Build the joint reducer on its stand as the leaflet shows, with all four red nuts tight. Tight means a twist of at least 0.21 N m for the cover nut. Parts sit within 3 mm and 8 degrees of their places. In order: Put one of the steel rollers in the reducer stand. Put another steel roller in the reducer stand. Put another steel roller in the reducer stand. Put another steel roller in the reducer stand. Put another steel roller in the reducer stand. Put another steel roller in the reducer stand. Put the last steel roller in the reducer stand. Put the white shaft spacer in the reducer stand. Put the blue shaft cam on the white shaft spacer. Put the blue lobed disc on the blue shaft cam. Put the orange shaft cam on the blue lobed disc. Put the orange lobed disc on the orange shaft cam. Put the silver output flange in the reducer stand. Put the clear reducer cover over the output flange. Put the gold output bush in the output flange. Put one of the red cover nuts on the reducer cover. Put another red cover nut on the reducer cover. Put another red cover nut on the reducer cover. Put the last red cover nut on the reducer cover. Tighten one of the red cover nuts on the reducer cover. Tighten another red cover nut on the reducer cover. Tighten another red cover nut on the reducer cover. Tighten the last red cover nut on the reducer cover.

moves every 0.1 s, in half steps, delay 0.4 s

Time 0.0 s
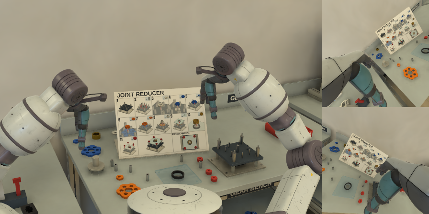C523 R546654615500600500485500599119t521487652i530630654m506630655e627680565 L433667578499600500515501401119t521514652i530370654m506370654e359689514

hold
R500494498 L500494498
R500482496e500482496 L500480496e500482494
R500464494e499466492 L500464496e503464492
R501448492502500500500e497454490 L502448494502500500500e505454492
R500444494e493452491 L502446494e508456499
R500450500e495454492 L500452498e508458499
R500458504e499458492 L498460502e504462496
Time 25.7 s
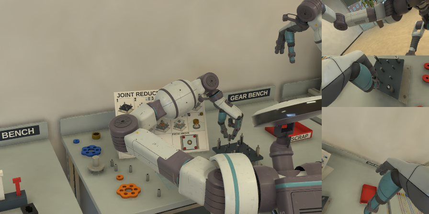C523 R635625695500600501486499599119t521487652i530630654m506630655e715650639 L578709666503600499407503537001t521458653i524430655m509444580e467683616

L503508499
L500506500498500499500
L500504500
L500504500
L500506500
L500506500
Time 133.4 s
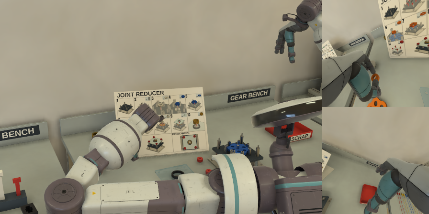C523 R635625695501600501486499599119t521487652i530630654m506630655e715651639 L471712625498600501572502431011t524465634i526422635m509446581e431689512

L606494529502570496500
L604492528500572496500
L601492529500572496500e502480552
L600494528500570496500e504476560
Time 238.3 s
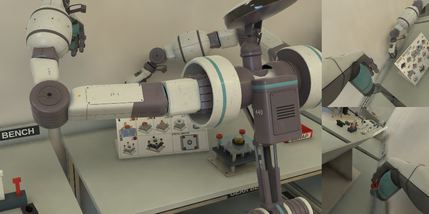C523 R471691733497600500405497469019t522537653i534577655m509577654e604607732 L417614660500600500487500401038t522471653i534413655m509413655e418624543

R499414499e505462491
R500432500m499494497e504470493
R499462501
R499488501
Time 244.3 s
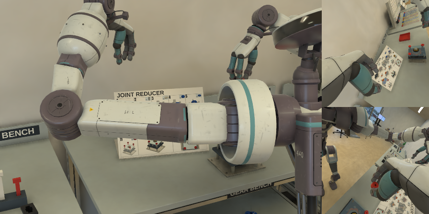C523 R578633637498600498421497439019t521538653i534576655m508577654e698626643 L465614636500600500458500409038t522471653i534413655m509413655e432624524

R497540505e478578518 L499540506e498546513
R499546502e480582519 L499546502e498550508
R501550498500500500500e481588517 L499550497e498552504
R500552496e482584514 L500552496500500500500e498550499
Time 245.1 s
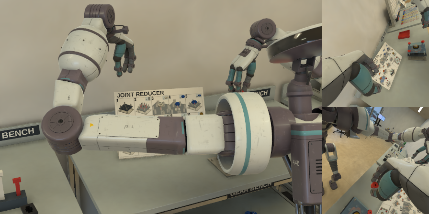C523 R578648637498600497421497439019t521538653i534576655m508577654e691654648 L465629636500600499458499409038t522471653i534413655m509413655e431640525

R500540500e489556510 L500538500e499542502
R500542500e489558508 L500542500e499544502
R500542500e489556508 L500542500e498542499
R500542500e489554508 L500542500e499540497
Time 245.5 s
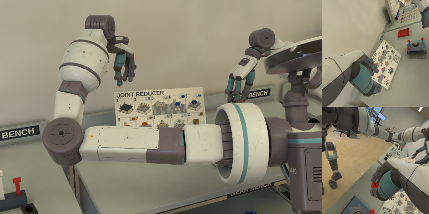C523 R578657637498600497421497439019t521538653i534576655m508577654e689666650 L465639636500600499458499409038t522471653i534413655m509413655e431648525

R500544500e490558506 L499542497e499542497
R501540498e490554506 L501542498e500540496
R501542498e490552506 L500544500e499534493
R498544499e490554506 L500544500e499534493
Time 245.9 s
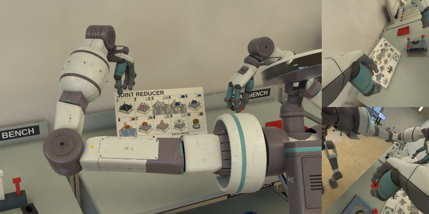C523 R578666637498600497421497439019t521538653i534576655m508577654e687678652 L465647636500600499458499409038t522471653i534413655m509413655e430657525

R498542499e490552506 L500542500e499534493
R500540500e492550507 L500540500e500530491
R502546501e493554506 L500544500e501526485
R502546501e492554507 L500544500e500522482
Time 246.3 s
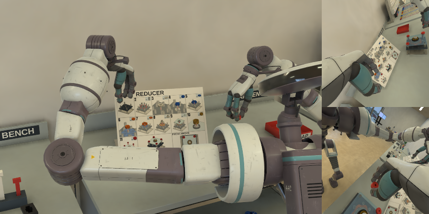C523 R578674637498600497421497439019t521538653i534576655m508577654e685690653 L465655636500600499458499409038t522471653i534413655m509413655e430664524

R500546500e490556506 L500546500e502508472
R500538500e490548506 L498536499502500501500e502502472
R498538499e492546507 L500540500e506494469
R498540499e491550509 L500540500e506498474
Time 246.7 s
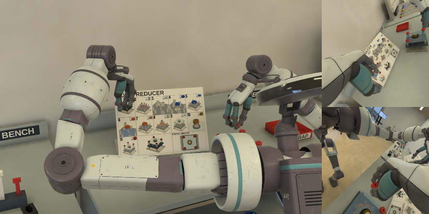C523 R579683637498600497421497439018t521538653i534576655m508577654e683701655 L465665636500600499458499409038t522471653i534413655m509413655e430670522

R500542500e489552510 L502540501e506506478
R500536500e488550512 L500534500e504520486
R500528500e488540512 L501526498e503522493
R501516498e490528506 L498516499e503514493
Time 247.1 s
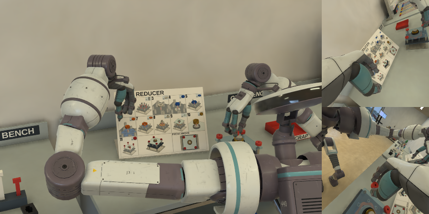C523 R578692637498600497421497439018t521538653i534576655m508577654e682711656 L465674636500600500458499409038t522471653i534413655m509413655e431670516

R501506498502500501500e492514503 L501506498e499502493
L501500498e501498494
L501502498500500500500e501498494
L499504502e500500496
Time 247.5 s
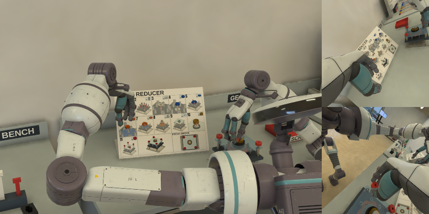C523 R578697637498600497421497439018t521538653i534576655m508577654e679720658 L465679636500600500458500409038t522471653i534413655m509413655e432673515

Le500500500
hold
hold
R500494500
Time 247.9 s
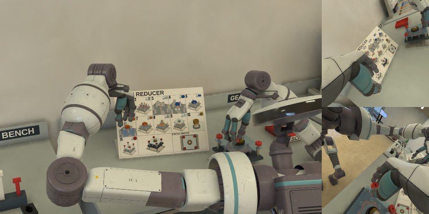C523 R578697636498600498421497439018t521538653i534576655m508577654e679720658 L465679635500600500458500409038t522471653i534413655m509413655e432673514

R500488500
R500506500
R500534500501498498500
R500542500
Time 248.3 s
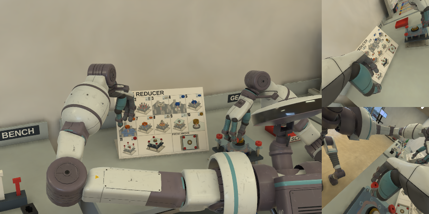C523 R578697636498600498421497439018t521538653i534576655m508577654e679720658 L465679635500600500458500409038t522471653i534413655m509413655e432673514

R504540502
R505500503500500500500 L505496503
hold
hold
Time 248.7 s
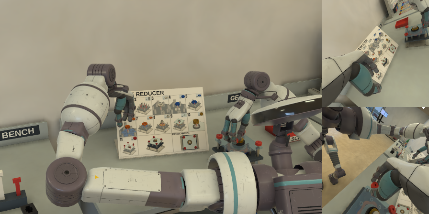C523 R578698636498600499421498439018t521538653i534576655m508577654e679720658 L464679635500600500458500409038t522471653i534413655m509413655e432672514

hold
hold
Re513488500
Re535462501
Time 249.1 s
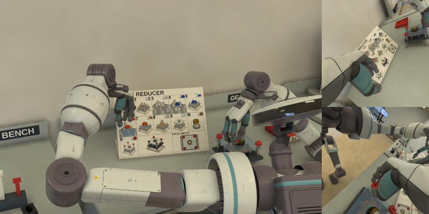C523 R578698636498600500421498439018t521538653i534576655m508577654e679720658 L465679635500600500458500409038t522471653i534413655m509413655e432673514

Re553440501
Re556432498
R498498499e553430496
Re549430494
Re548432492
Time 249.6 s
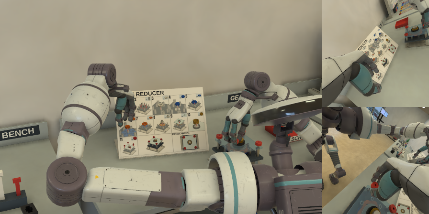C523 R579698637499600499421499439018t521538653i534576655m508577654e685713658 L465678636500600500458500409038t522471653i534413655m509413655e432673514

Re545432490
Re541432488
Re537432487
Re534430485
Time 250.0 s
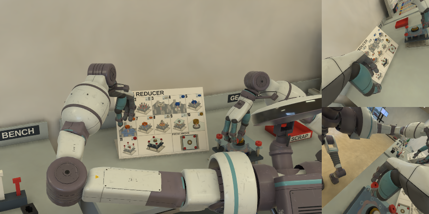C523 R578698636499600500421499439018t521538653i534576655m508577654e695699657 L465678635500600500458500409038t522471653i534413655m509413655e432673514

Re530430483
Re528432482
Re520448485
L500502500
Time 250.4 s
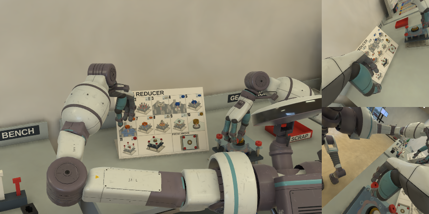C523 R578698636499600499421499439018t521538653i534576655m508577654e702684655 L465678636500600500458500409038t522471653i534413655m509413655e432673514

Rt502510498
hold
hold
hold
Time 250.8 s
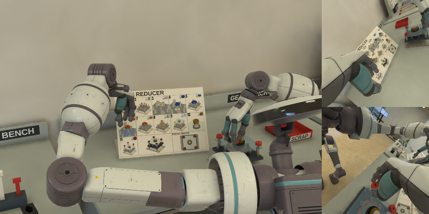C523 R579698636499600499421499439018t521538653i534576655m508577654e705673652 L465678635500600500458500409038t522471653i534413655m509413655e432672514

R500488500
R500482500
R500502500499500502500
R501530498
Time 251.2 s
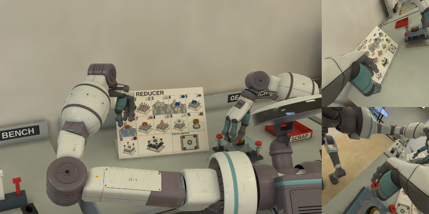C523 R579698636498600499421498439019t522537653i534576655m508577654e705674652 L465679636500600500458500409038t522471653i534413655m509413655e432672514

R500538500
R500528500e507512499
R500514500e505502498
R500506500
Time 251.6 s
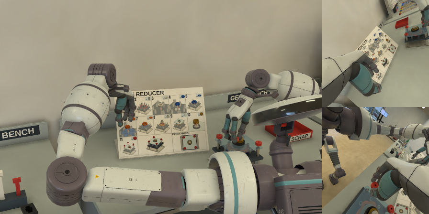C523 R578699636498600499421497439019t522537653i534576655m508577654e706675652 L465679635500600500458500409038t522471653i534413655m509413655e432672514

R500502500
hold
R500502500
hold
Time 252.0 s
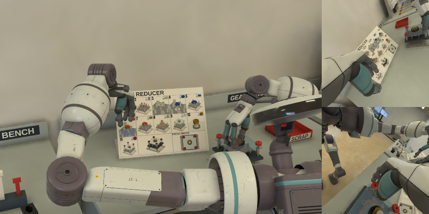C523 R579703636498600499421497439019t522537653i534576655m508577654e706676652 L465679636500600500458500409038t522471653i534413655m509413655e432672514

hold
hold
R499506497496500498500
R499512497493500497500
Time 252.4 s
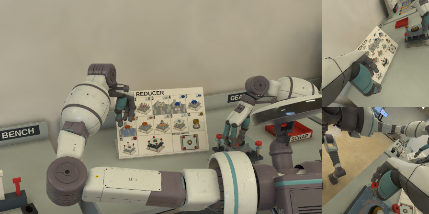C523 R579703636498600499421497439019t522537653i534576655m508577654e706677652 L465679636500600500458500409038t522471653i534413655m509413655e432672514

R500512500
R500508500
R500506500
R501506498
R500506500
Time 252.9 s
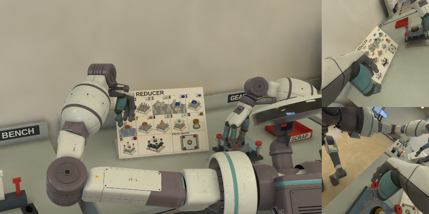C523 R578705636499600496421497439019t522537653i534576655m508577654e706678653 L465679636500600500458500409038t522471653i534413655m509413655e432672514

R500506500t500511497
hold
R500504500
hold
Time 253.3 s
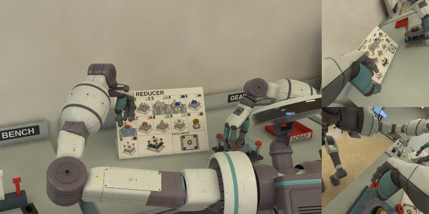C523 R579706636499600496421497439019t522537653i534576655m508577654e706679653 L465679635500600500458500409038t522471653i534413655m509413655e432672514

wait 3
L502502501
L504504500e499506502
L506506501499498497500e498510504
L508506502e497512505
L512508503499498497500e497516507
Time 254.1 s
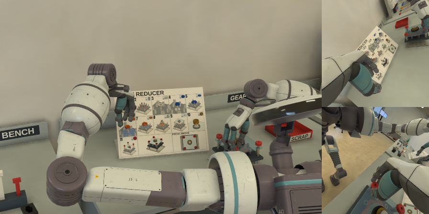C523 R579707636499600496421497439018t522538653i534576655m508577654e706679653 L465679635500600500458500409038t522471653i534413655m509413655e432672514

L516510503499498497500e497516507
L519512502e497518507
L521512503499498497500e497518507
L524512505500498496500e497520512
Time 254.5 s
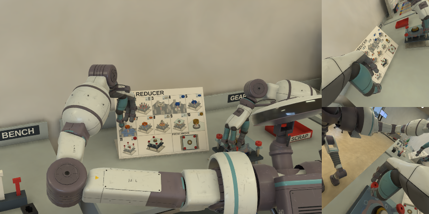C523 R579707636499600496421497439018t522538653i534576655m508577654e706679653 L467680636501600499459500409038t522471653i534413655m509413655e432675515

L528512507500498496500e497520516
L532512506500498496500e495522520
L536512508e496522522
L538510509499498497500e497520525
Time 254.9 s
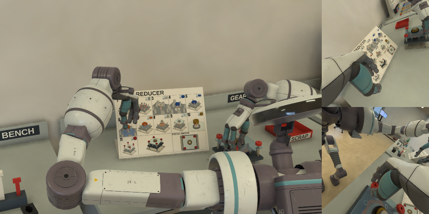C523 R579707636499600496421497439018t522538653i534576655m508577654e706679653 L471682636503600499460500408038t522471653i534413655m509413655e431679517

L542510509499498497500
L542508509
Re499500502 L547506509499500497500e497514530
L549506510e498510532
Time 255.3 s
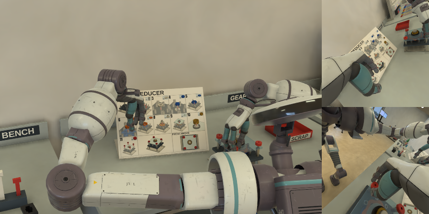C523 R579707636499600496421497439018t522537653i534576655m508577654e706679653 L479685638506600499462501408038t522471653i534413655m509413655e430683521

Re500500500 L550504511501500498500e499506530
L551506509e498506532
Re499502502 L549500508e500502533
L550500506e501498536
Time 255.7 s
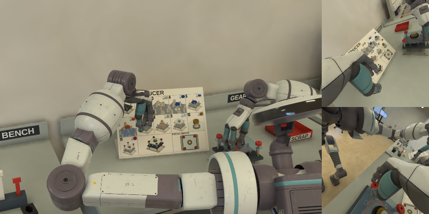C523 R579707636499600496421497439018t522537653i534576655m508577654e706679653 L488686640507600499463501407038t522471653i534413655m509413655e430686528

L550498506501500503500e499494535
L550498506e500492533
L547496504501500503500e501492531
L543498503e502490529
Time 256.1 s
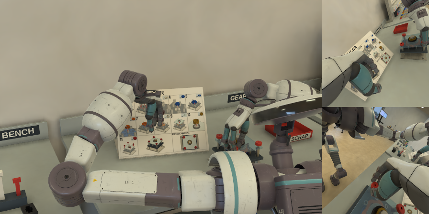C523 R579707636499600496421497439018t522537653i534576655m508577654e706679653 L497687641507600499463501407038t522471653i534413655m509413655e430687535

L539498503503500504500e500488522
L537498502e502488523
L533496500503500504500e501488521
L529496500e502488519
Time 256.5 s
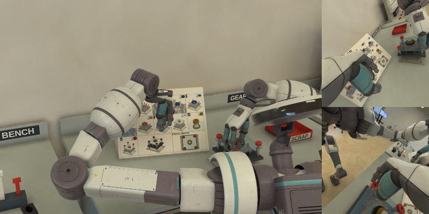C523 R579707636499600496421497439018t522537653i534576655m508577654e706679653 L508686642505600499463501407038t522471653i534413655m509413655e430685542

L525498499501500503500e502490519
L521500499e499490515
L516498499501500503500e501494512
L513498500e500494509
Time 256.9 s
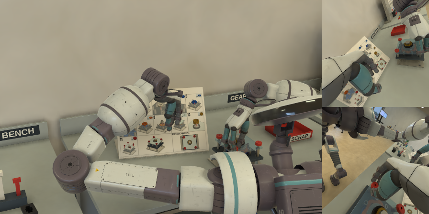C523 R579707636499600496421497439018t522537653i534576655m508577654e706679653 L515685642502600501463502407038t522471653i534413655m509413655e431683546

L509498500e499496506
L504500500e499498502
Le500500500
hold
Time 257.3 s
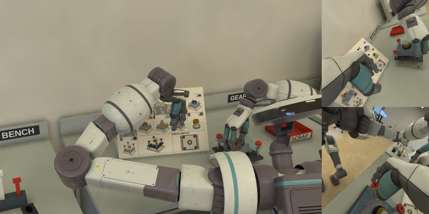C523 R579707636499600496421497439018t522537653i534576655m508577654e706679653 L519685642501600501463502407038t522471653i534413655m509413655e431681549

hold
hold
hold
L499500502
L497500501
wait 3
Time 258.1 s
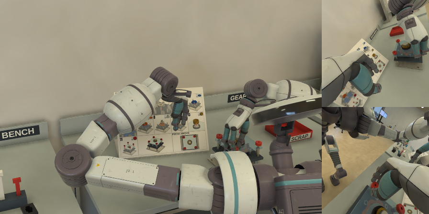C523 R579707636499600496421497439018t522537653i534576655m508577654e706679653 L520685642501600501463502407038t522471653i534413655m509413655e431681549

R500500500498526499500 L520504509i500501500m500501500
R500500500498554499500e551468471 L540510519t500499500
R502500501500574500500 L562514527500502500500
R502500501501582503500 L572514530502504501500e517490572
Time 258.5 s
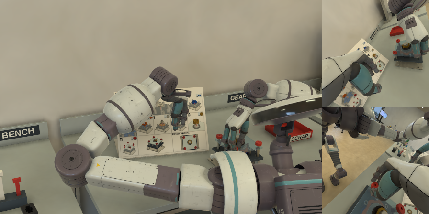C523 R579707636499600496420497440018t522537653i534576655m508576654e706679653 L519685642501600501463502407038t522471653i534413655m509413655e431681549

R502500501501582503500 L587518537500506500500e526486590
R502500501501580503500t501510498m500497500 L600522545500506500500e535490608
R502500501501556503500t500504499i499497499m500499500 L608526551500508500500e547494620
Rt501500500i500501500m500500499 L611528550502508501500e552494615
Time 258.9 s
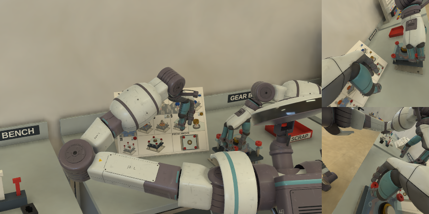C523 R579707635498600496402497481018t521537653i534576655m508576654e716671646 L530687647501600501462502408036t522470653i534414655m509414655e434680561

R499500502502504501500t500499500m500500499 L600530545503506499500e552500600
R499498502i500501500m500501500 L586534538503506499500e543504578
R500496500500502500500t500499500m500501500 L559536526
R500492500500502500500 L532536513
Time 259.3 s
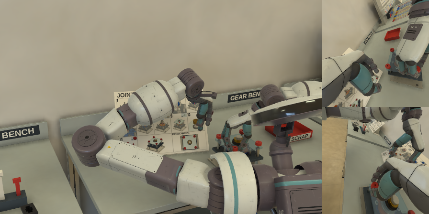C523 R579707635496600497402496520021t521536653i534577655m508577654e721662641 L555693658500600501456501410036t522470653i534414655m509414655e443678585

R502480501t500497500i500503500m500504500 L513526506
R504466502t500493500i499509499m500507500 L504512502
R523462508502480501500t500495500m500507500 L500502500
R542468518503454499500i500505500e522528491
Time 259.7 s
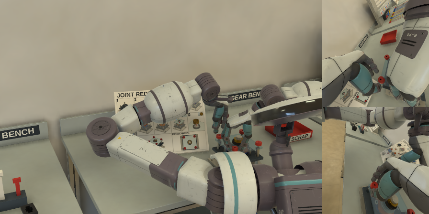C523 R579706636496600497402496521023t521535653i534579655m508578654e721662641 L565699662500600502454502411036t522470653i534414655m509414655e450679597

R556482527501436498500e522544495
R555494528501430498500i500499500
R552504525501426498500i500499500
R552508525501426498500m501500500
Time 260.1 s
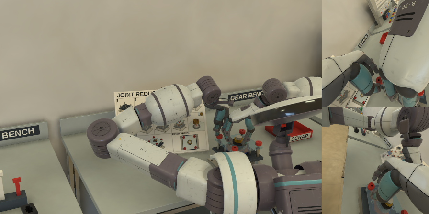C523 R583699637496600498400496507036t521530653i533587654m508586654e724663639 L565701662501600502454502411036t522470653i534414655m509414655e450680597

R554510526501428498500e482538518
R558512527501432498500e484526515
R551512522501452498500
R541512517499476497500
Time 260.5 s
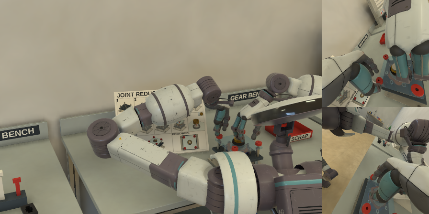C523 R594699643497600499410497457036t521530653i534586655m509586654e725675641 L566701663501600502454502411036t522470653i534414655m509414655e450680597

R525510512
R511504505
hold
hold
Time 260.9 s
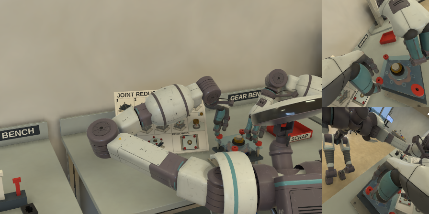C523 R605701647497600499429497429036t521530653i534586655m509586654e724680642 L566701663501600502454502411036t522470653i534414655m509414655e450680597

hold
hold
R497514496 L504514502
R494526495 L505526504
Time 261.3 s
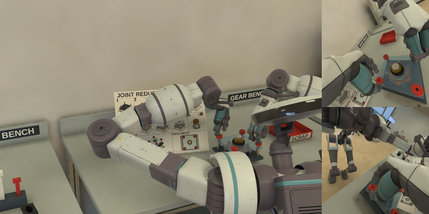C523 R606701648498600498430497429036t521530653i534586655m509586654e725680642 L566701663501600502454502411036t522470653i534414655m509414655e450680597

R492532494 L506532505498500499500
R494526493 L504528506
R497514488 L500516509
R501504485e507494494 L496506514
R501500483 L493500514
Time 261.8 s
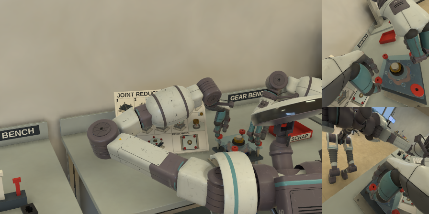C523 R605706647498600498430498429036t521530653i534586655m509586654e724682642 L566705663501600502454502411036t522470653i534414655m509414655e450682598

R503500484t501503500 L491500514t499498500
R501500483500500500500t501505499 L493500514t499496500
R499500484t502506499 L495500515
R496500485t502508499 L497500516t500494499
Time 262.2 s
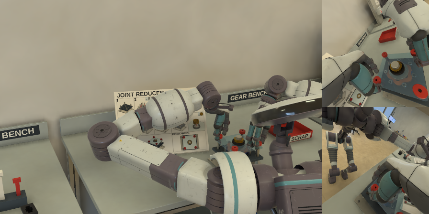C523 R605707645498600498430498429040t520526654i534586655m509586654e725682641 L566707665501600501454502411039t522473653i534414655m509414655e450684598

R494500484 L499500515t501494499
R492500485t500509499 L504500515t501493499
R488500488t498508499 L507500514t502493499
R486500491t497507499 L508500515t503493499
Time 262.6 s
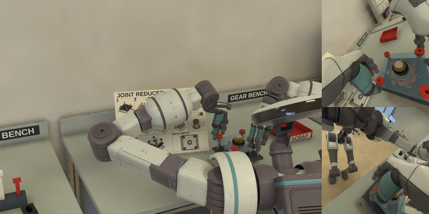C523 R605707642498600499430498429040t522525654i534586655m509586654e726682641 L565707668501600501454502411039t520474654i534414655m509414655e450684598

R486500491 L511498514t504493499
R486500493t496502499 L512498512t505493499
R485500495t495501499 L515500510t506495500
R483500499t494499499 L518500509e509492513
